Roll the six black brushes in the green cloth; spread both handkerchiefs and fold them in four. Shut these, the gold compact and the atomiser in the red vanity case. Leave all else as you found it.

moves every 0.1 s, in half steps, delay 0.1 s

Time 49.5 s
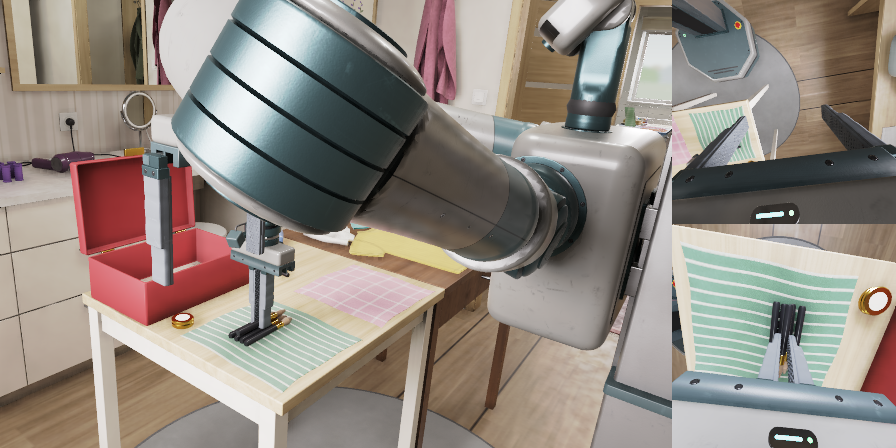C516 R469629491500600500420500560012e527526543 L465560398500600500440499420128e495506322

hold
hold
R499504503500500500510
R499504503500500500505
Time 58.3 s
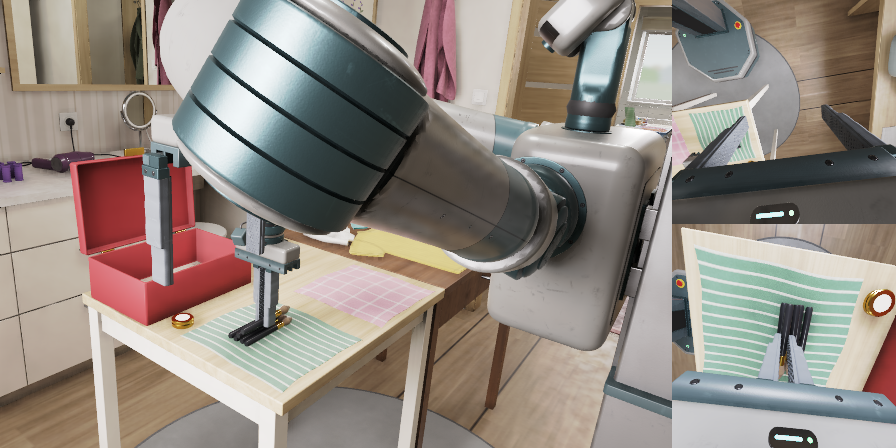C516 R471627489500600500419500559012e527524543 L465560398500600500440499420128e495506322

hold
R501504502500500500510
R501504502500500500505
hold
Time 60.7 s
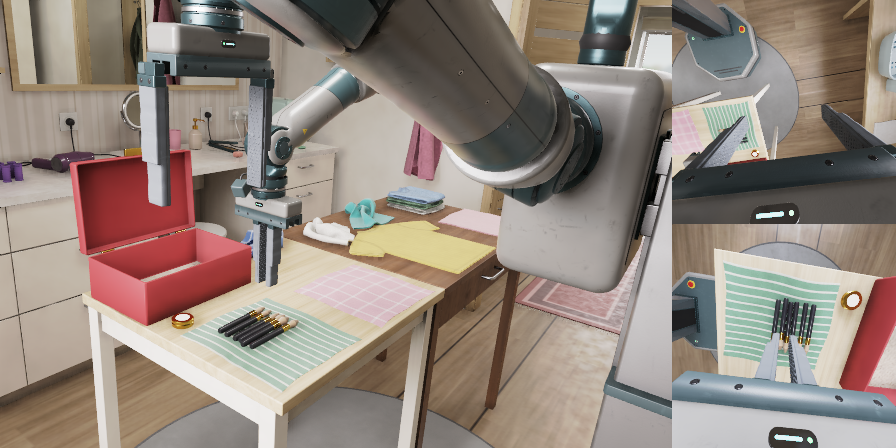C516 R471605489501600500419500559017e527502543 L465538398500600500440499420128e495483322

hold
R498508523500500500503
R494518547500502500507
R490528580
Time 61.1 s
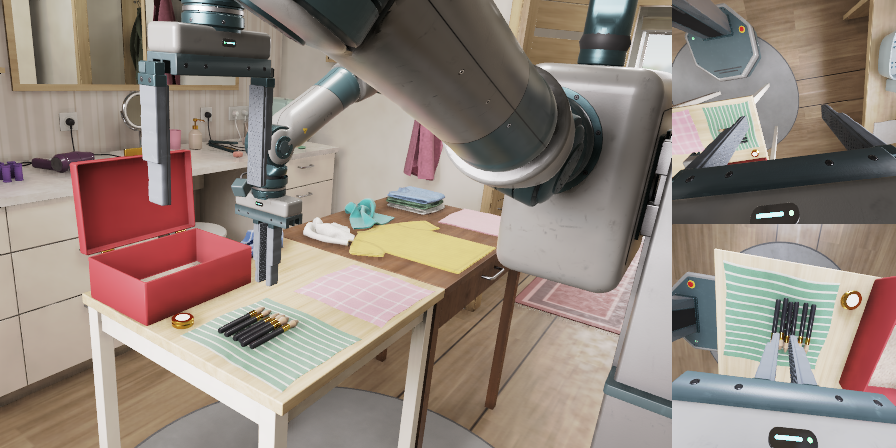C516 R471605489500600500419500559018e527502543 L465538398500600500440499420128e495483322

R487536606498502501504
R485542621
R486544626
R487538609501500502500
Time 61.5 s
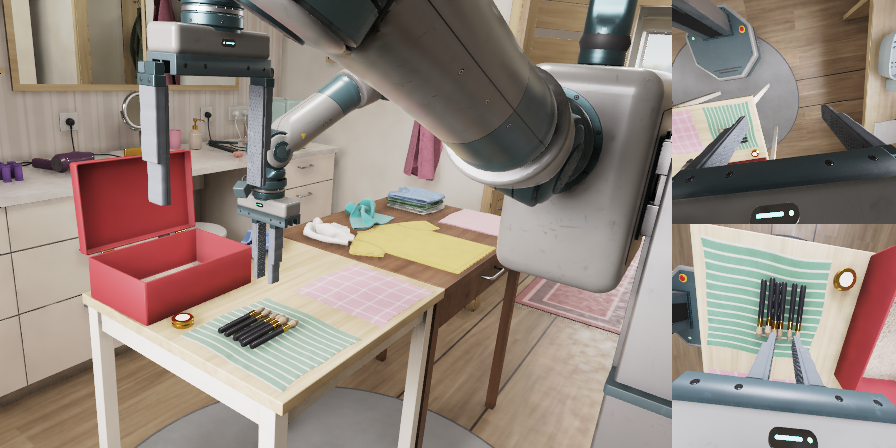C516 R470610504500600500420500560028e531506552 L465538398500600500440499420128e495483322

R490532585
R493520552
R497512528500500500503
R498506511500500500500
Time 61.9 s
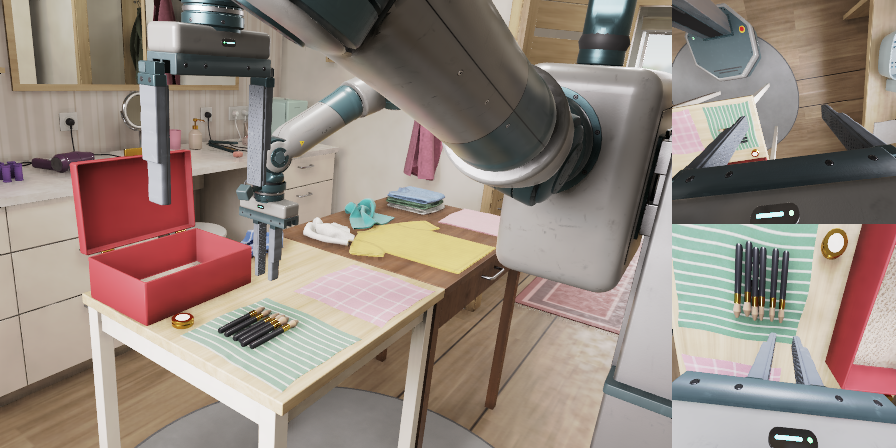C516 R468615519500600500420500560028e534511559 L465538398500600500440499420128e495484322

hold
hold
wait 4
L499504506
L494508506502502499500
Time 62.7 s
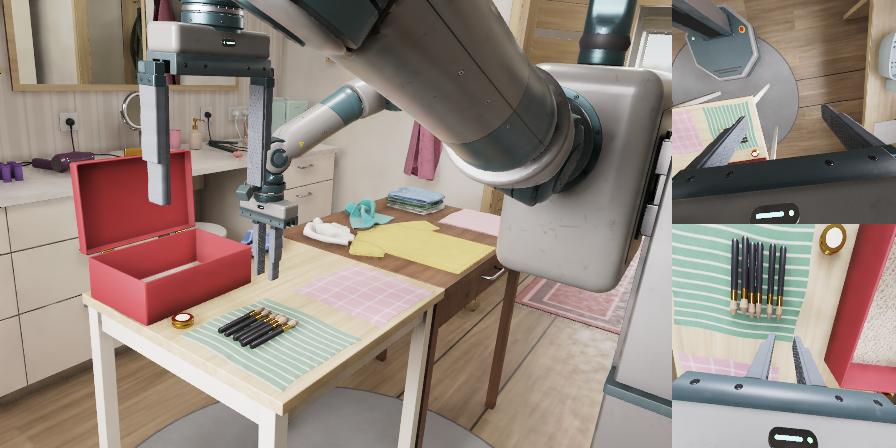C516 R468615520500600500420500560031e534511559 L465538398500600500440499420128e495484322

L490516506505504497500e497538485
L484522508509504496500e495550484
L479530509511506495500e492560484
L477538512513508494500e489566486
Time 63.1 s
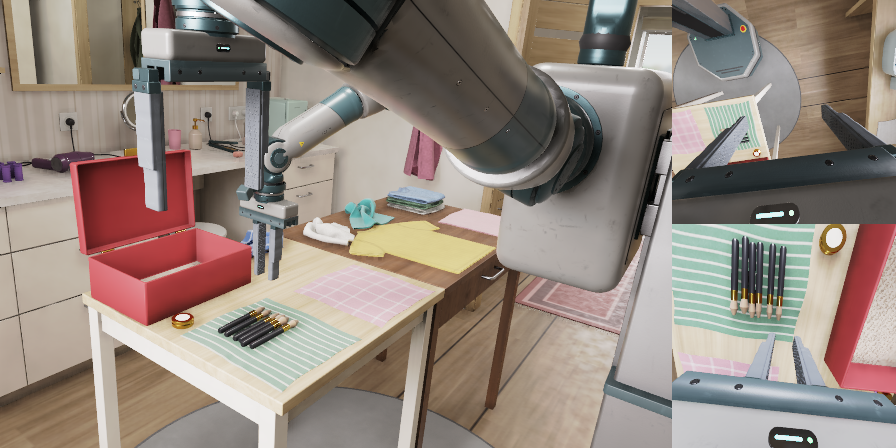C516 R468615520500600500420500560031e534511559 L464539398501600502439502421128e494487321

L473546517513510494500
L470554524515514493500
L467562531517516494500e475596495
L466568539519520493500e469600503
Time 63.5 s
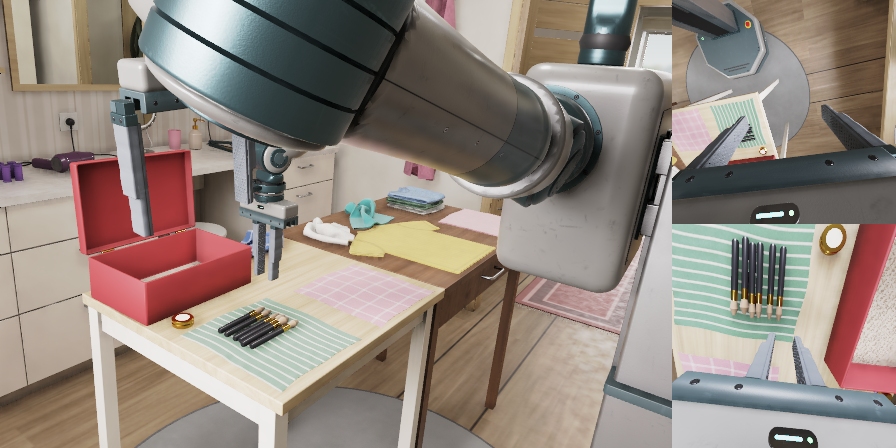C516 R468615520500600500420500560031e534511559 L460547400505599510435511425128e491497320

L462576548519522493500e466594510
L464580559517526494500e465582520
L464584570518530495500e461576528
Re495494489 L468588583517532496500e457572537
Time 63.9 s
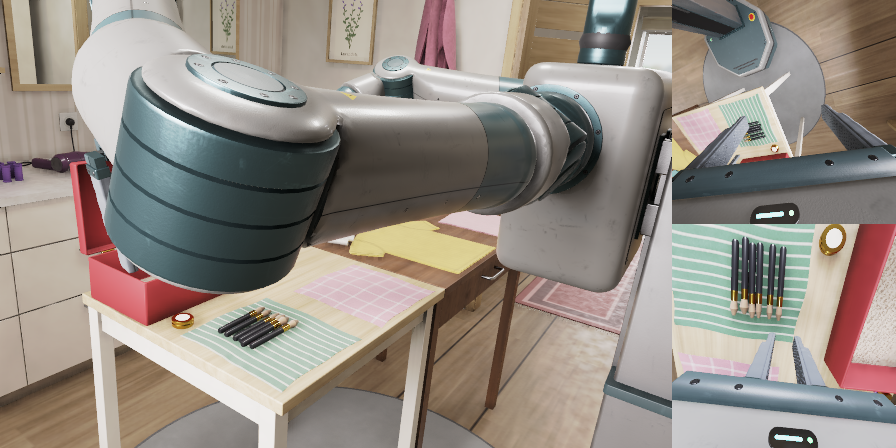C516 R467615520500600500420500560031e534511559 L455559406512597520427522435128e484516322

L470590593518536498500e454568546
L474588604516540499500e447560558
L478588614514544503500e441558571
L482584621510546505500e437550583
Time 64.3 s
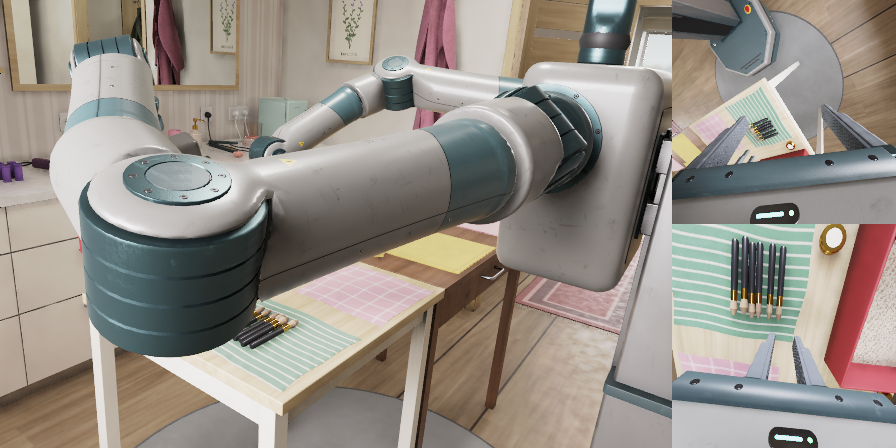C516 R468615520500600500420500560031e534511559 L450573420519595527416530454128e475530331

L487580625509550506500e437542590
L491574627506550510500e438532597
L494566627506552513500e440520603
L496560624503552515500e442506606
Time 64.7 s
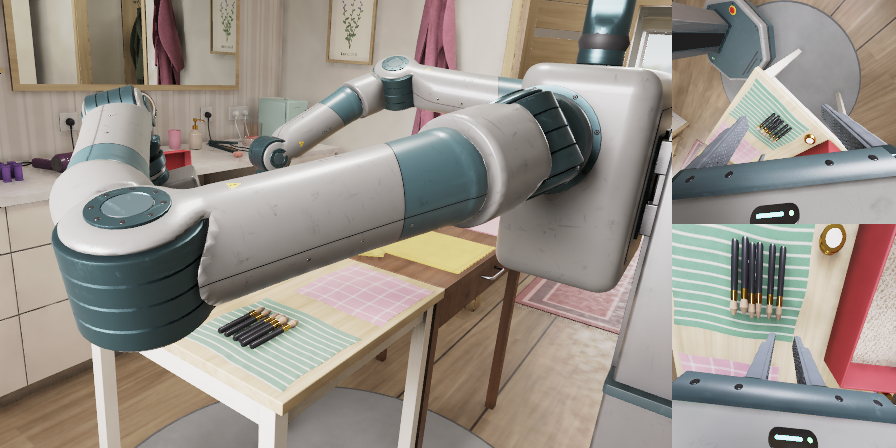C516 R468615520500600500420500560031e534511559 L447586439524594526406529480128e464539348

L496552619499552517500e446498608
L496546612496552519500e451484608
L495540603495550522500e457478604
L494534594495548522500e462466600
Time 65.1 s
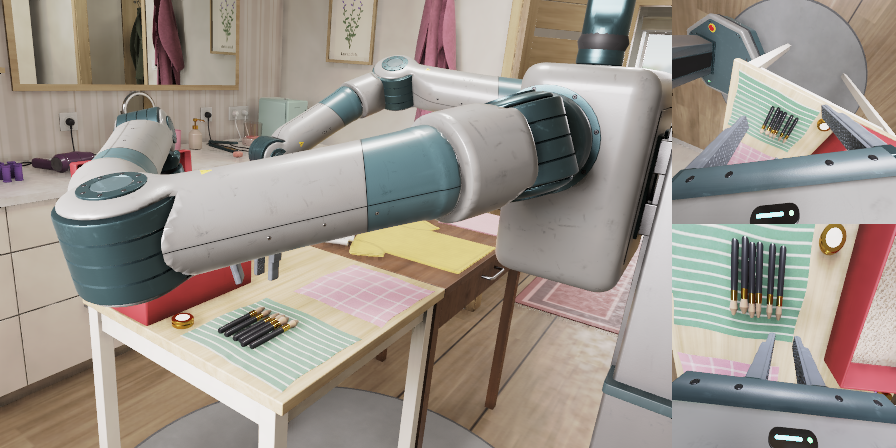C516 R468615520500600500420500560031e534511559 L447595459523595519403521510128e454540367

L489528583492546522500e469460592
R501502502 L487520572491544523500e474458586
L485514565491540523500e480460577
L485512555491536520500e486460566
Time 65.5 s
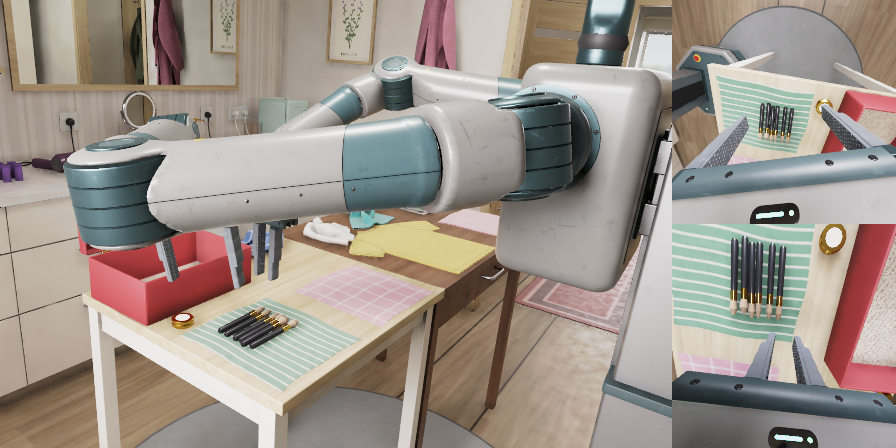C516 R467615520500600500420500560031e534511559 L445600473515598510407511536128e448534385

L484508546491530520500e489460557
L483506537492526517500e492462550
L483502530493520514500e495470537
L488502522495516510500e497474528
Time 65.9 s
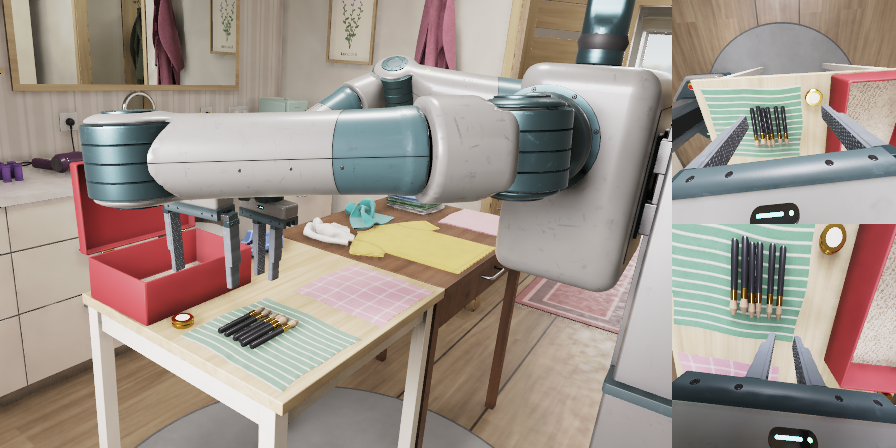C516 R468615521500600500420500560031e534511559 L443602481506600503415503553128e446528397

L491502515497512509500e498480516
hold
hold
hold
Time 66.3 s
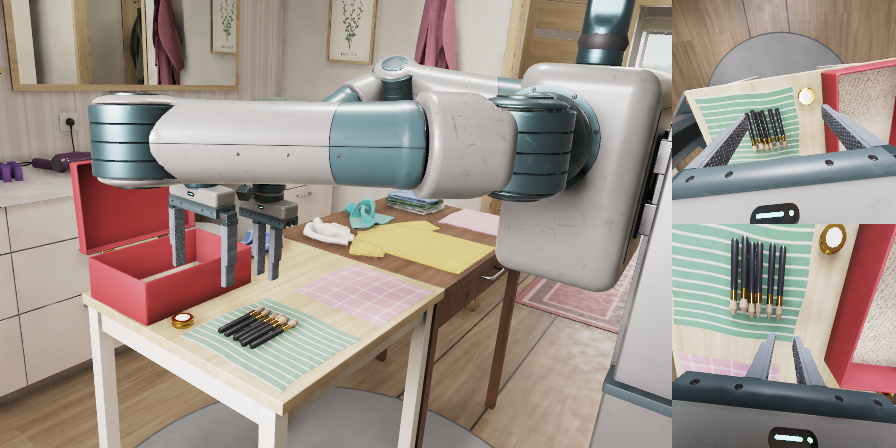C516 R468615520500600500420500560031e534511559 L441602484500600500419500559128e446525402

hold
hold
hold
L502502503
L500504504
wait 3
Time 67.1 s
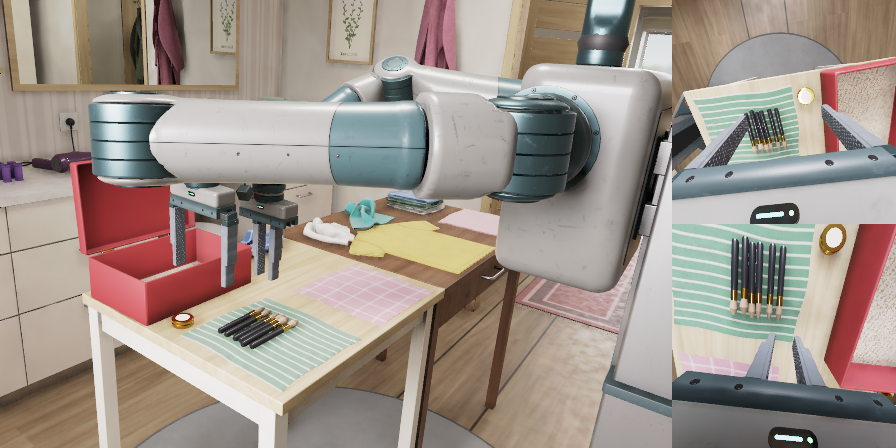C516 R468615520500600500420500560031e534511559 L441602484500600500420500559128e446525402

R501506502 L502514503500500500485
R499512503 L500530504500500500460
R499520503 L499550506499500498460
R499526503 L497566507497500499460
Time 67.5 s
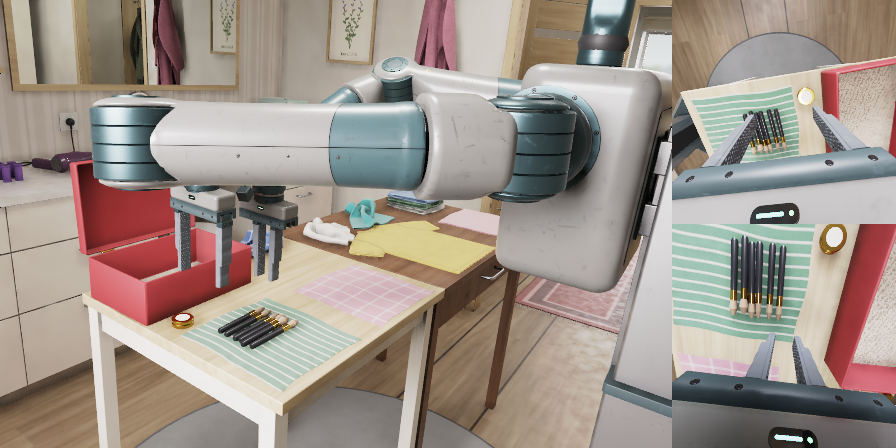C516 R468616521500600500420500560031e534511559 L441604485500600500420500559088e446526403

R499530503 L497576507498500501465
R498530504 L497580507498500501471
R498532504 L499578506
R499534503 L499574506e504532500
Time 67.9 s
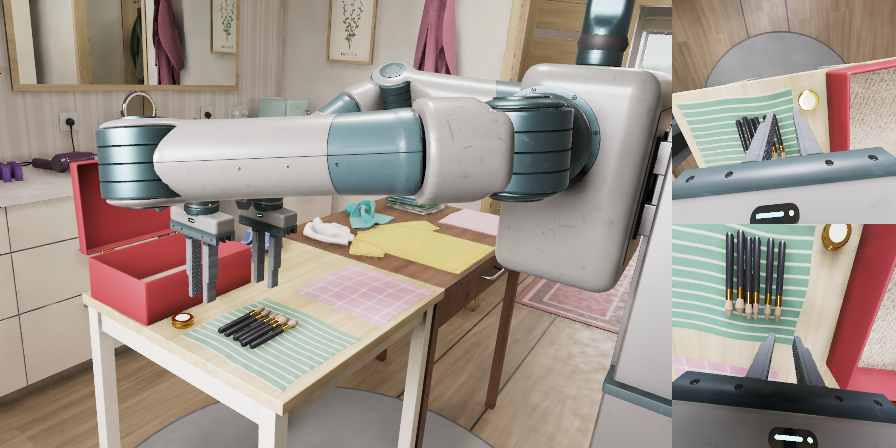C516 R467620521500600500420500560031e534514559 L440616485500600499420501559030e446532405

R499542503 L499568506e504528500
R501546502 L499560503e503522498
R501544502 L501548502
R501536502 L500536500
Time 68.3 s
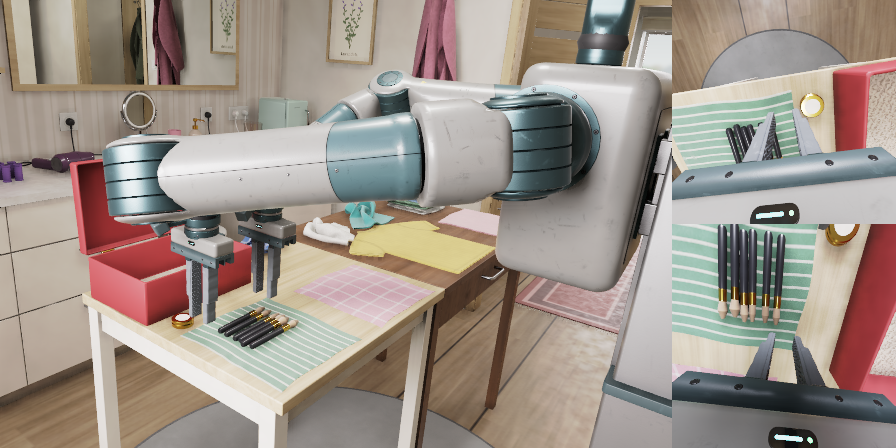C516 R467627521500600500420500560031e533519558 L440627486500600499420501559030e447537407

R499522503 L501522502
hold
hold
hold
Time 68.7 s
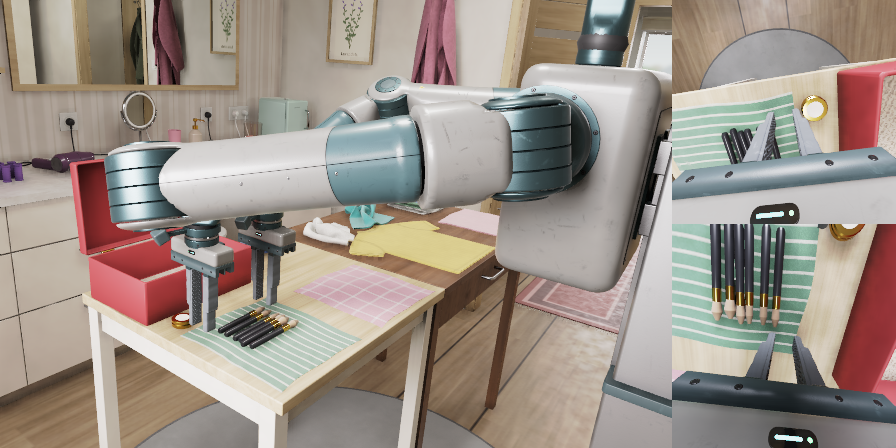C516 R467630521500600500420500560031e533522557 L440630486500600499420500559030e448539407

R501506502 L501506502
R501510502 L501510502
R501514502 L500514500
R500512500 L502514499
R500510500
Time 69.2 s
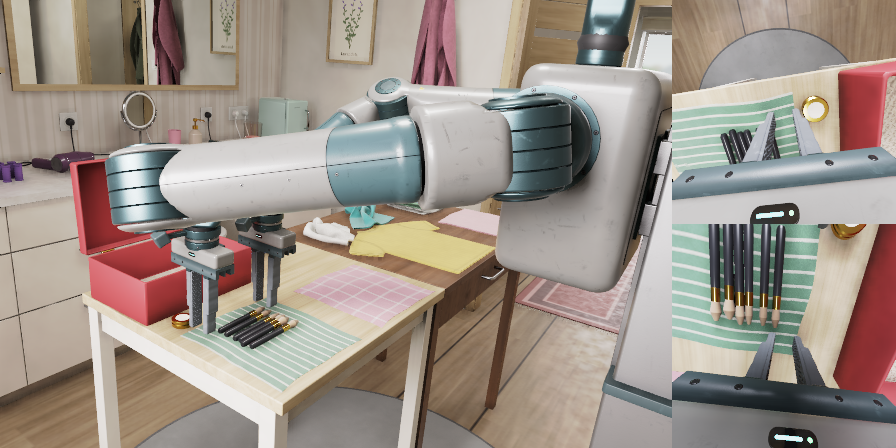C516 R467632521500600500420500560031e533523557 L440632486500600499420500559030e448540407

hold
R501504502 L501504502
hold
hold
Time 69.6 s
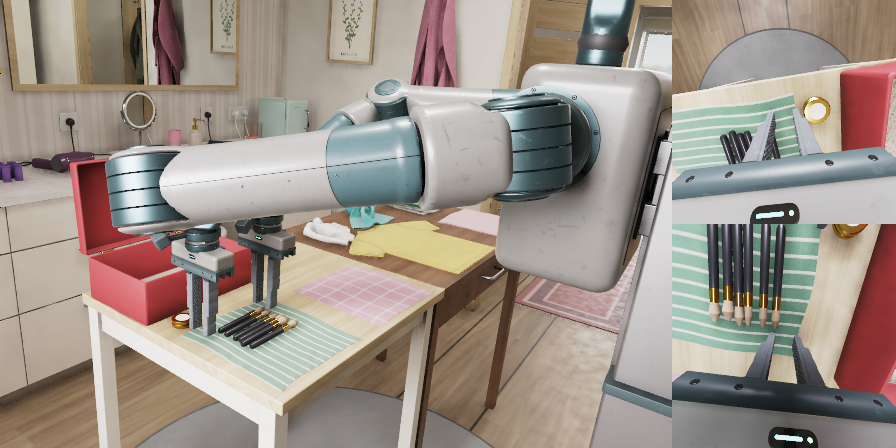C516 R467632521500600500420500560031e532523557 L441632485500600499420500559030e448541407

hold
R501506502 L501506502
R501508502 L501508502
R501510502 L501510502
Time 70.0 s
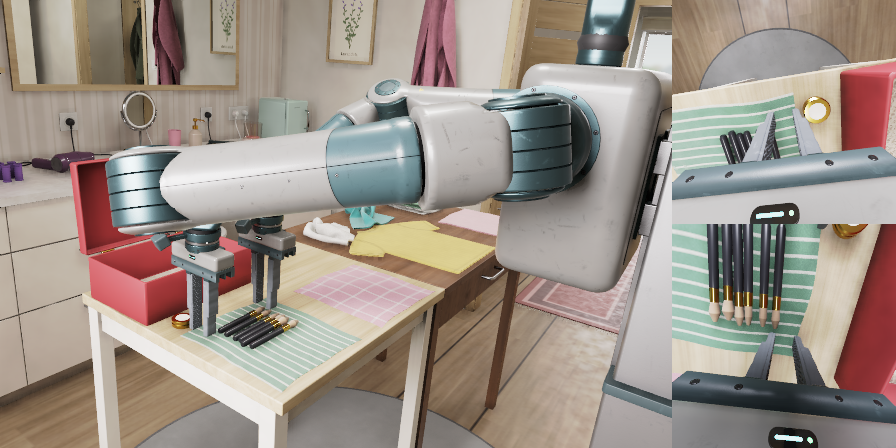C516 R467633521500600500420500560031e532523557 L441633485500600499420500559030e448541407

R501512502500500500497 L499510503
L499510503
R501510502 L499512503
hold
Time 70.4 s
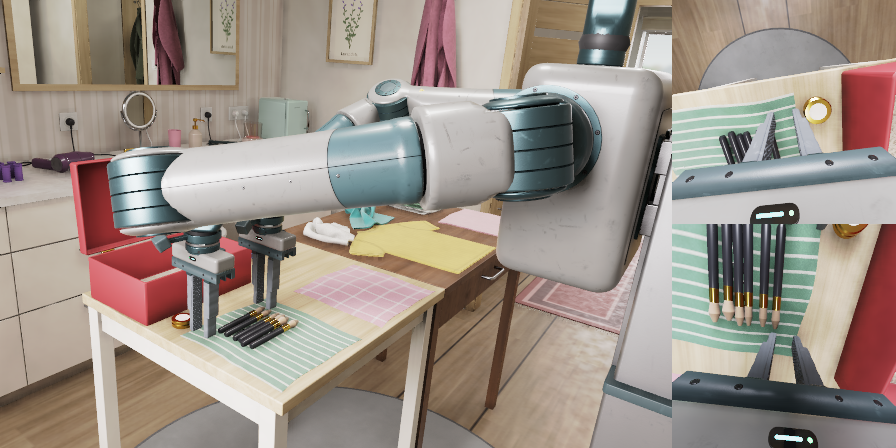C516 R467633521499600500420499560028e532524557 L441633485500600499419500559030e448541408

R501510502500500500497 L499510503500500500494
hold
L499508503
hold
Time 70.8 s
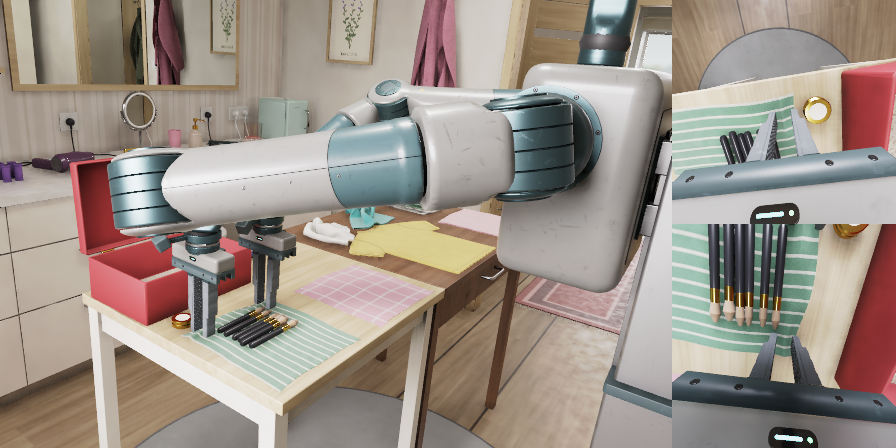C516 R467633521499600500420499560025e532524557 L441633486500600500419500559025e448541407

R499510503499500498496 L498508501500500500496
hold
hold
L498510501
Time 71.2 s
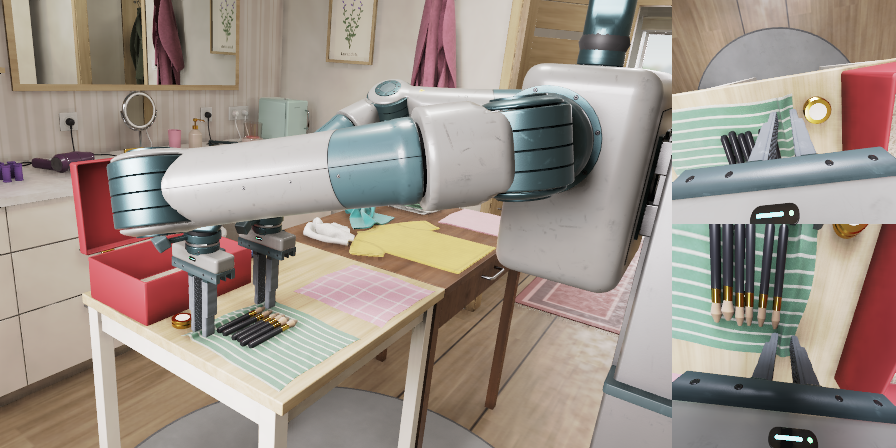C516 R467633521500600500420500560021e532524556 L441633486500600500419500559021e448541407

R501510502500500500496 L499510503500500500496
hold
L498508501
hold
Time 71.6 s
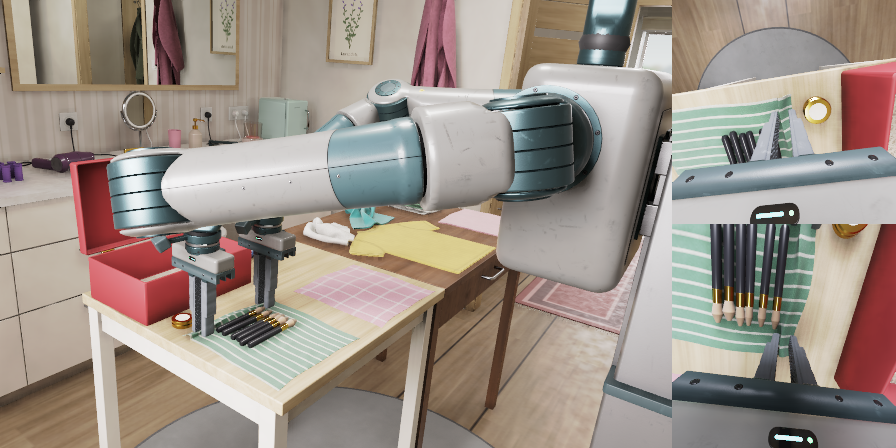C516 R467633521500600500420500560017e532524556 L441633486500600500419500559018e448541407

R501512502500498500495 L498508501500500500495
hold
R501510502
L499510503
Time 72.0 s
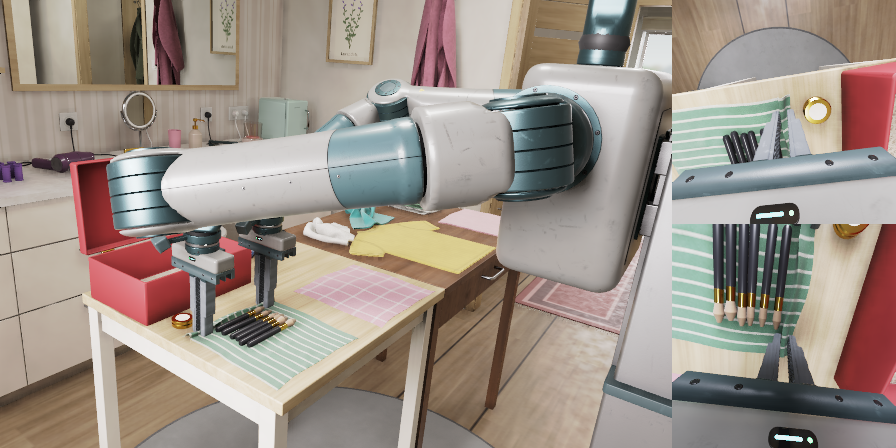C516 R467633521499600500419499559012e532524556 L441633486500600500419500559013e448541407

R501510502499500498497 L499510503499500498497
hold
hold
L500508500
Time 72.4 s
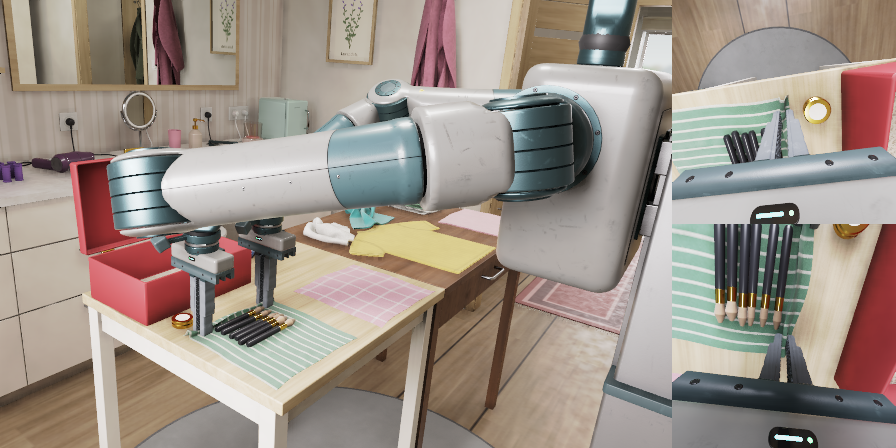C516 R467633521500600500420500559009e532524556 L441633486500600500419500559010e448541407

R501510502500500500497 L500508500498500501497
hold
R501512502
L501510502
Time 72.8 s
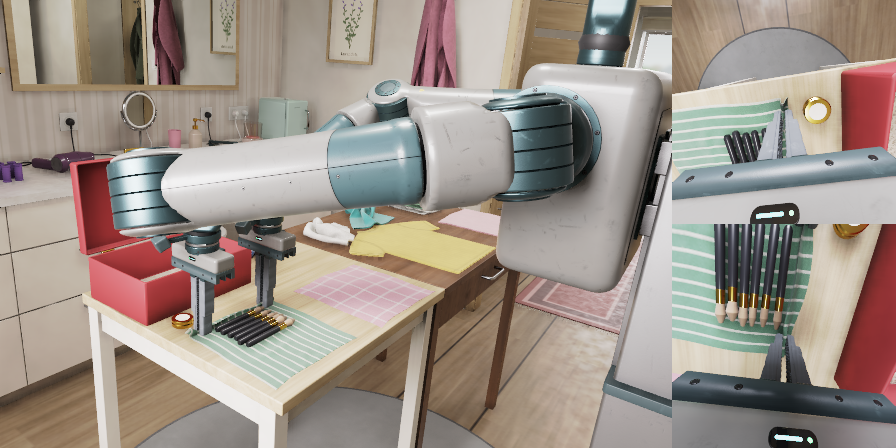C516 R467633521500600500420499559007e532524556 L441633486500600500419500559007e448541407

R501510502
hold
hold
hold
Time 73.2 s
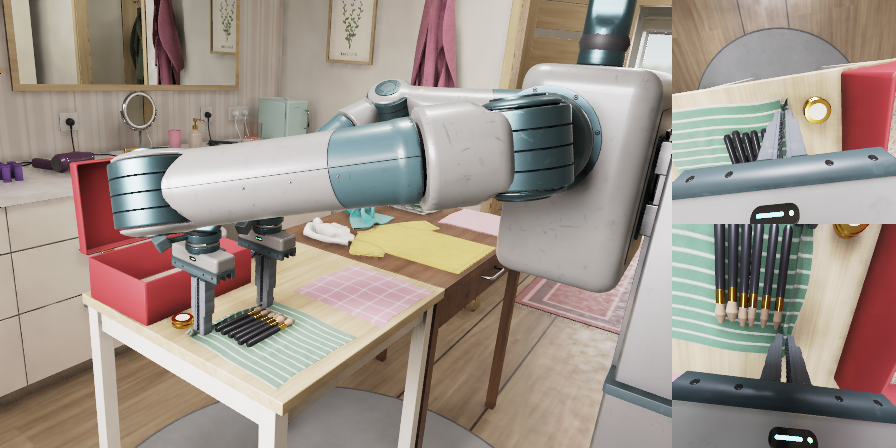C516 R467633521499600500420499559007e532524556 L441633486500600500419500559007e448541407

hold
hold
L498508501
hold
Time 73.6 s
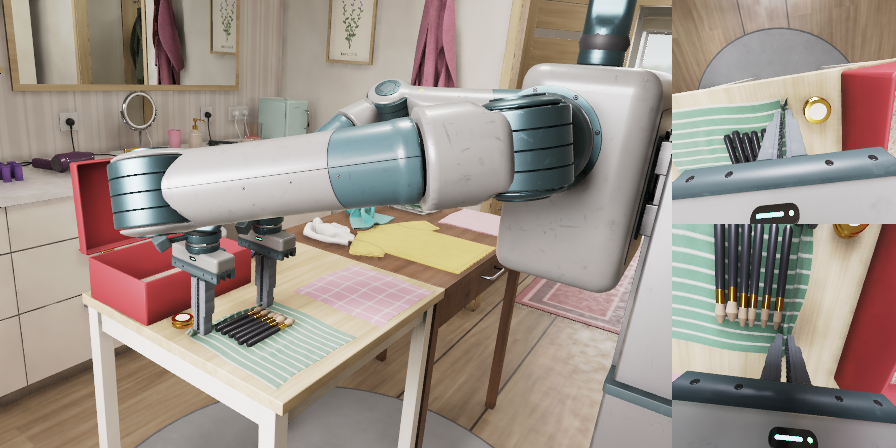C516 R467633521499600500420499559007e532524556 L441633486500600500419500559007e448541407

hold
L500510500
hold
hold
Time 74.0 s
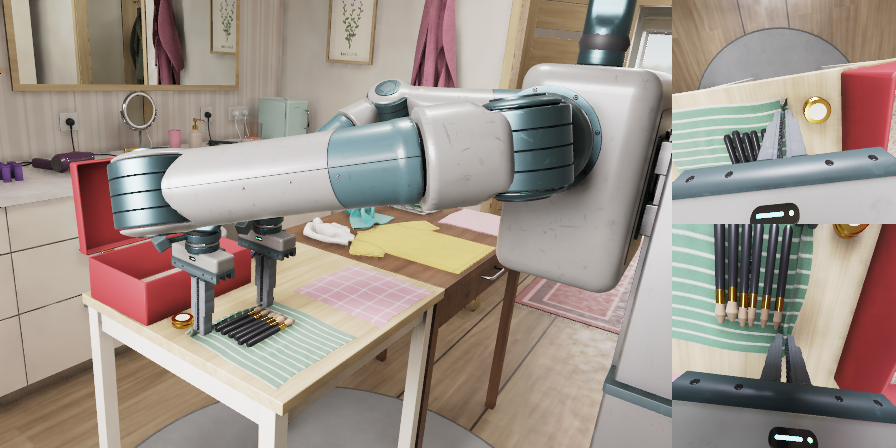C516 R467633521499600500420499559007e532524556 L441633486500600500419500559006e448541407

hold
hold
hold
hold
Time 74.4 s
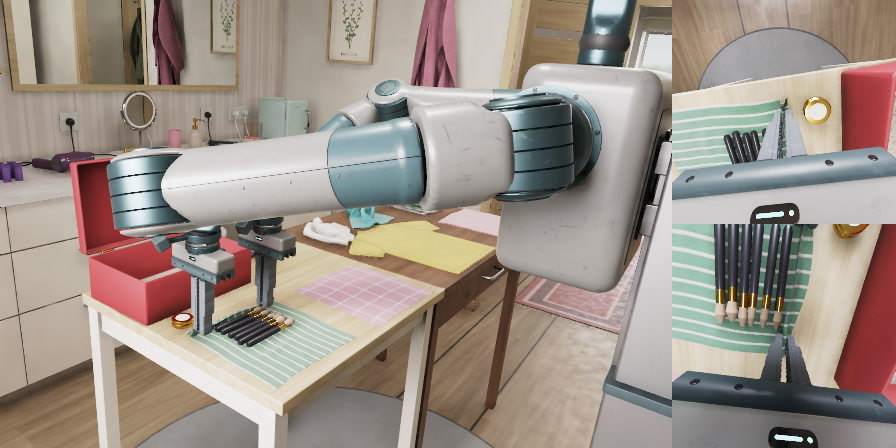C516 R467633521499600500420499559007e532524556 L441633486500600500419500559007e448541407

R501512502
hold
R501510502
hold
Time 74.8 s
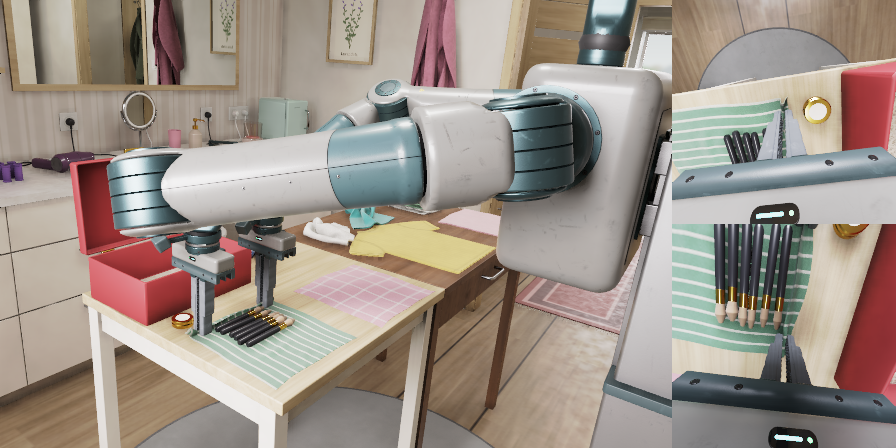C516 R467633521499600500420499559007e532524556 L441633486500600500419500559007e448541407

hold
hold
hold
hold
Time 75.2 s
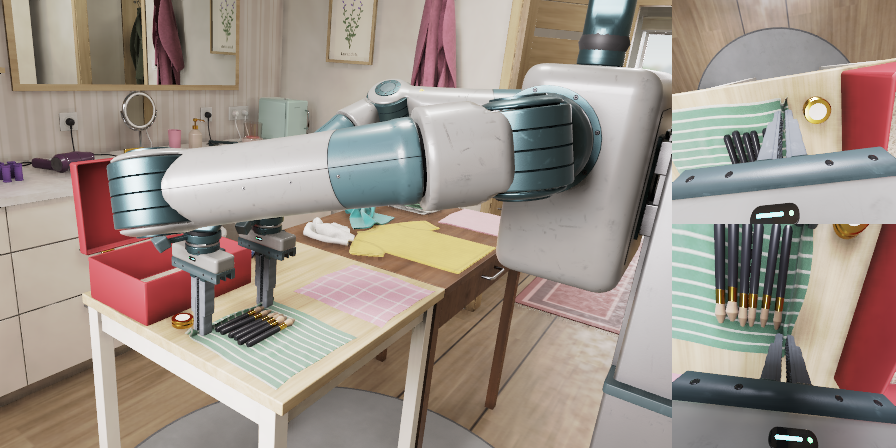C516 R467633521499600500420499559007e532524556 L441633486500600500419500559007e448541407

L500508500
hold
hold
L499510503
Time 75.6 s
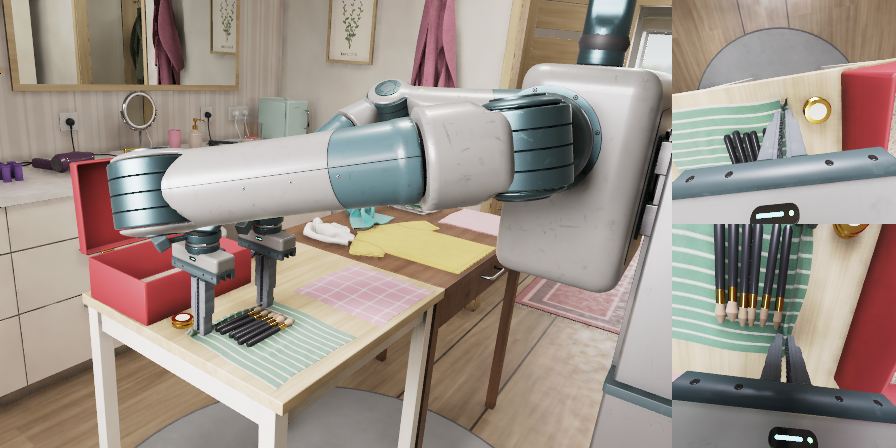C516 R467633521500600500420499559007e532524556 L441633486500600500419500559006e448541407

hold
hold
hold
R501512502
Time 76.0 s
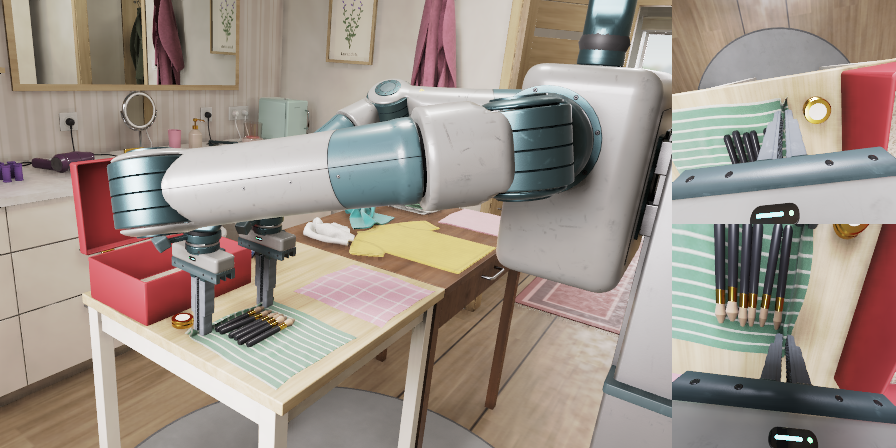C516 R467633521499600500420499559007e532524556 L441633486500600500419500559006e448541407

hold
R501510502
hold
hold
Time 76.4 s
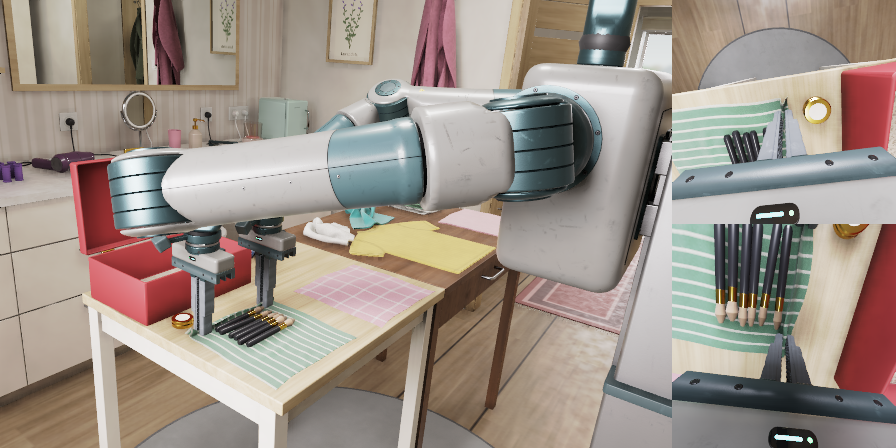C516 R467633521499600500420499559007e532524556 L441633486500600500419500559006e448541408

L500508500
R501512502
hold
R501510502 L498510501
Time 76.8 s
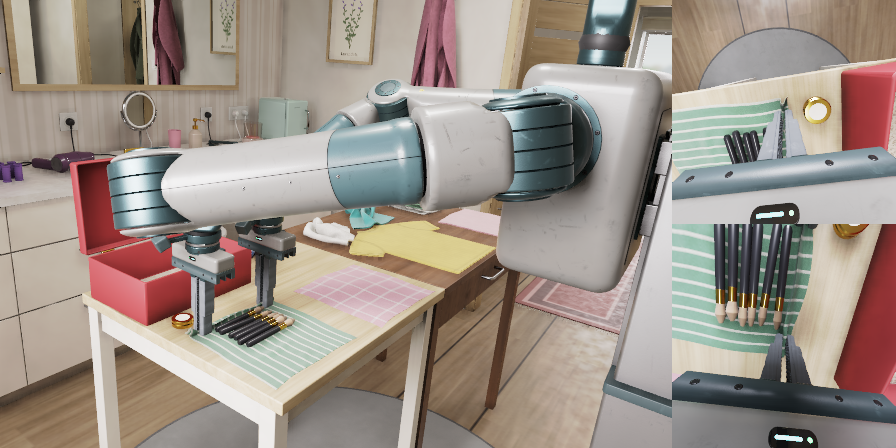C516 R467633521499600500420499559007e532524556 L441633486500600500419500559006e448541407

hold
hold
hold
hold
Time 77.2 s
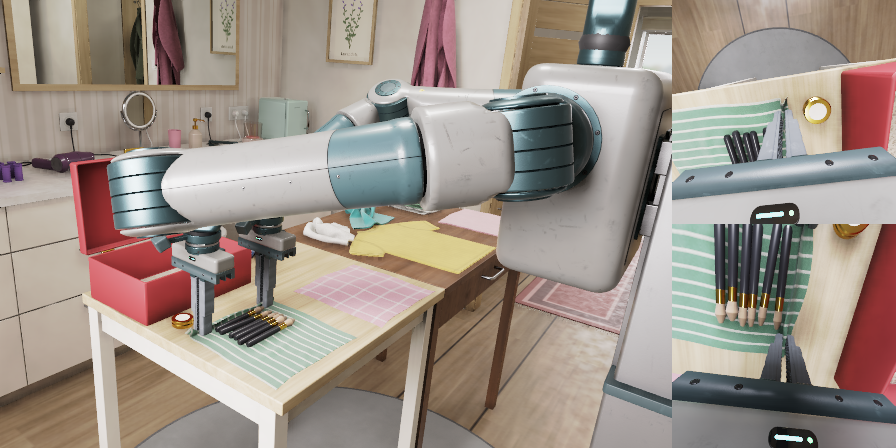C516 R467633521499600500420499559007e532524556 L441633486500600500419500559006e448542407

hold
R501512502
hold
hold
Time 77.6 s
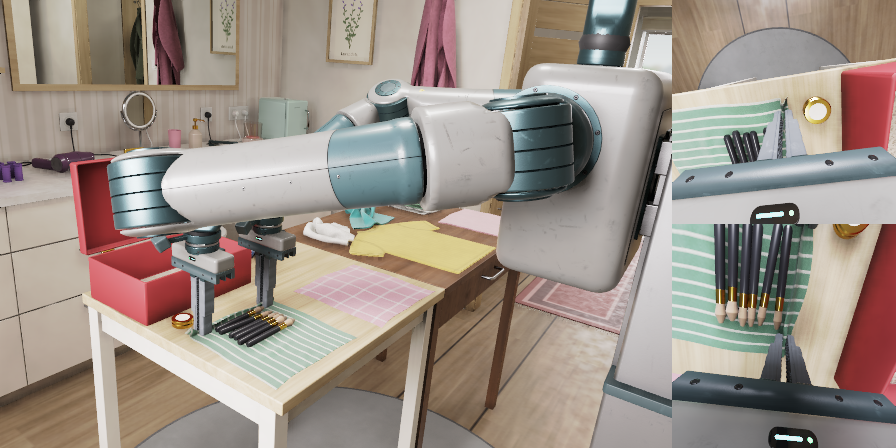C516 R467633521499600500420499559007e532524556 L441633486500600500419500559006e448542407

R501510502
hold
hold
hold
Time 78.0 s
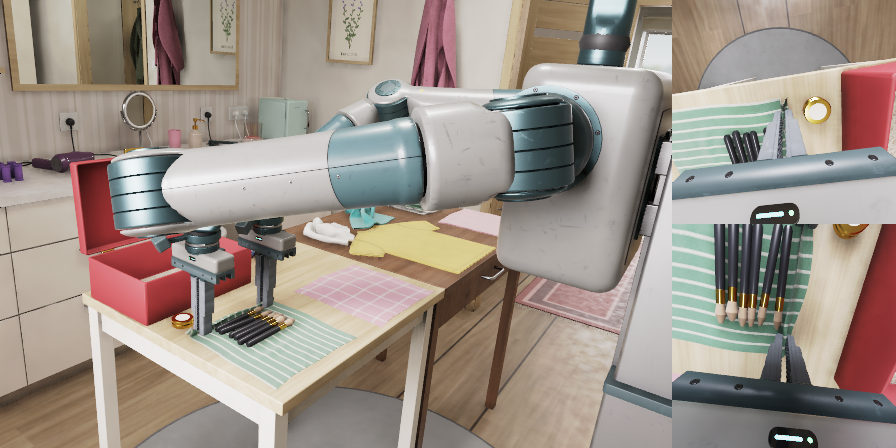C516 R467633521499600500420499559007e532524556 L441633486500600500419500559006e448542407

L500508500
hold
R501512502
L499510503
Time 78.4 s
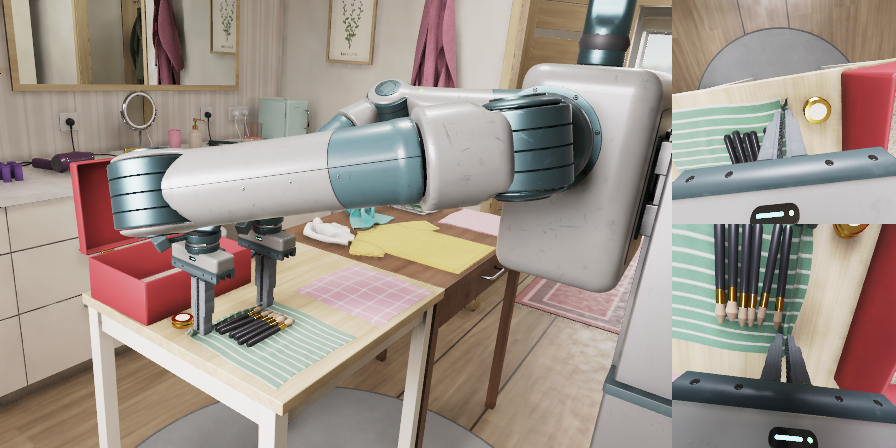C516 R467633521500600500420499559007e532524556 L441633486500600500419500559006e448542407

R501510502
hold
hold
hold
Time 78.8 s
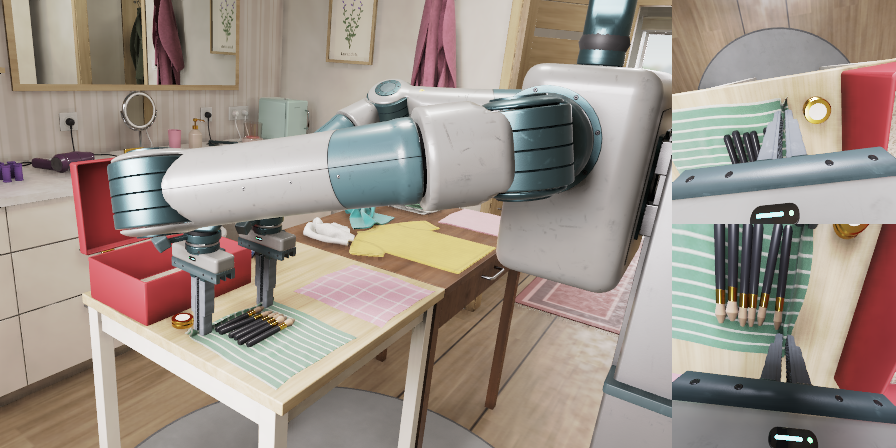C516 R467633521499600500420499559007e532524556 L441633486500600500419500559006e448542407

L500508500
hold
R501512502
L498510501
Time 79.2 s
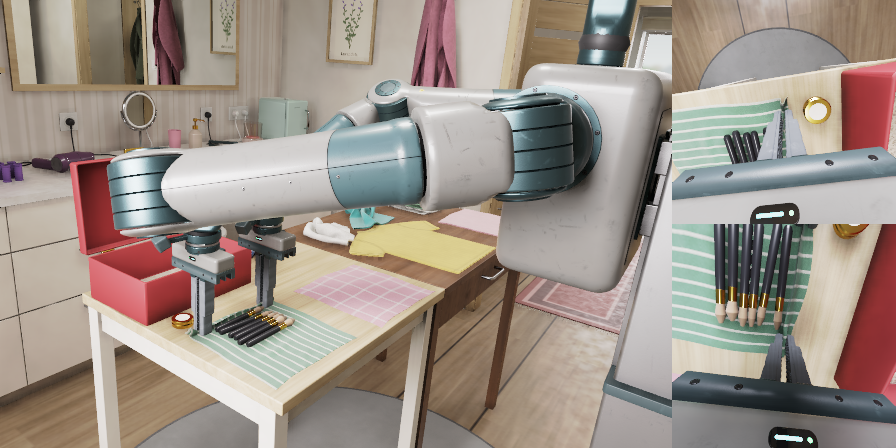C516 R467633521500600500420499559007e532524556 L441633486500600500419500559006e448542407

R501510502
hold
hold
hold
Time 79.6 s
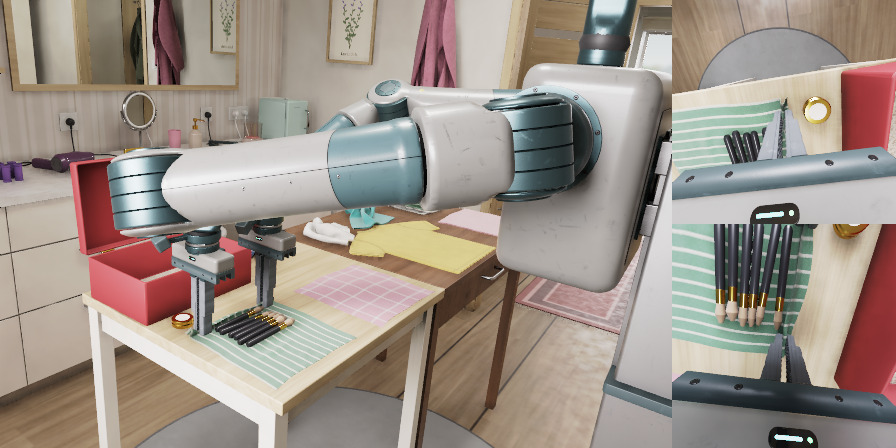C516 R467633521499600500420499559007e532524556 L441633486500600500419500559006e448542407

hold
hold
R501512502 L501508502
hold
R501510502
L498510501
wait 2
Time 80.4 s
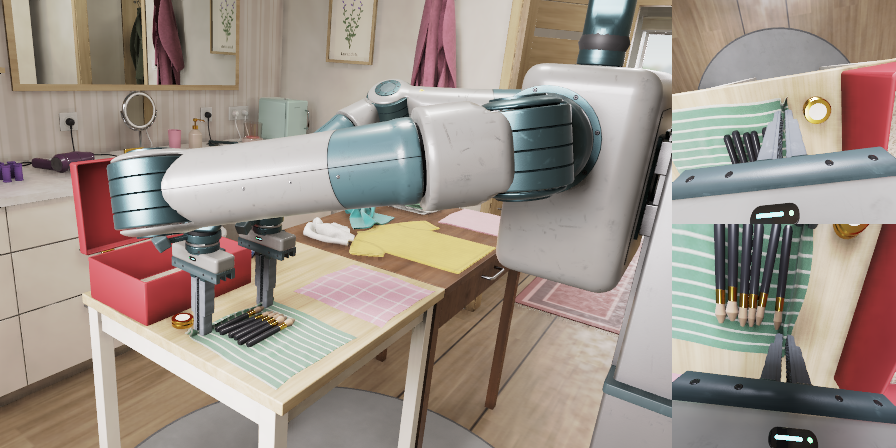C516 R467633521500600500420499559007e532524556 L441633486500600500419500559006e448542407

hold
hold
R501512502 L500508500
hold
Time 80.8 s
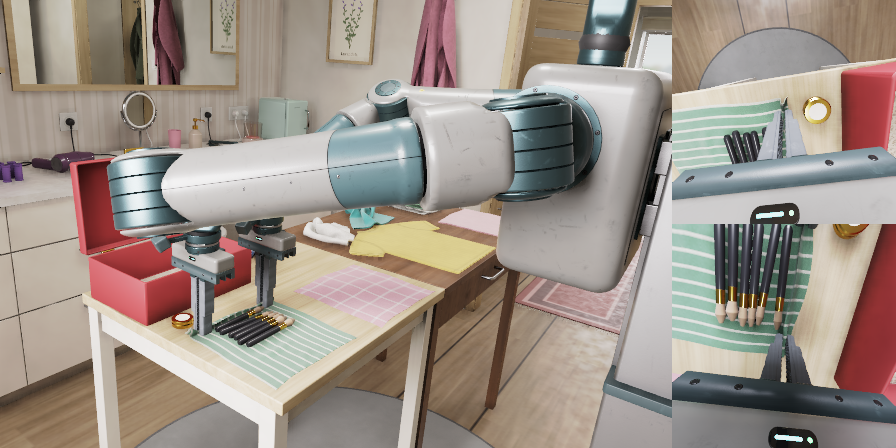C516 R467633521499600500420499559007e532524556 L441633486500600500419500559006e448542407

hold
R501510502 L499510503
hold
hold
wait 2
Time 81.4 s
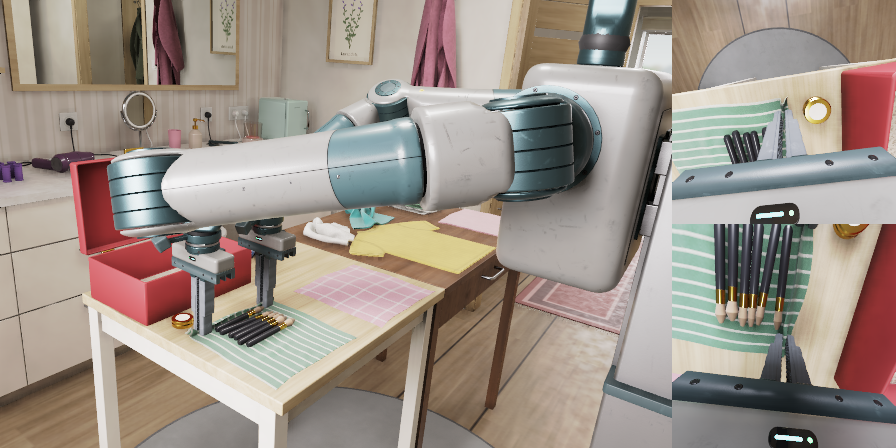C516 R467633521499600500420499559007e532524556 L441633486500600500419500559006e448542407

hold
R501512502
L500508500
R501510502
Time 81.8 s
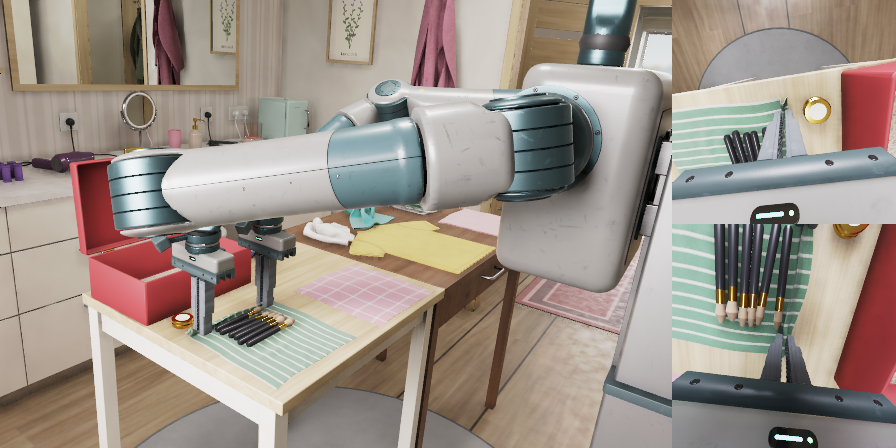C516 R467633521499600500420499559007e532524556 L441633486500600500419500559006e448542407

hold
L498510501
hold
hold
